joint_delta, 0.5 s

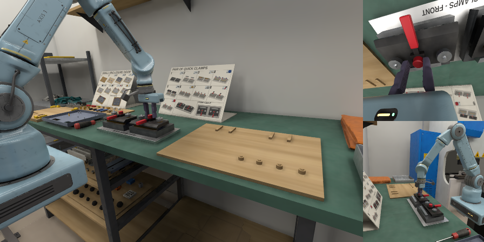R joints -4 30 -19 120 8 38 -38, 485 -81 86, 0 0 -100, -1 100 0, 29. Torso joints 538. Base. Camera -61 -630 267, 79 55 -28, 56 -83 -6

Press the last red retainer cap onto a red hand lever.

R491464481485458558501500 B500500500
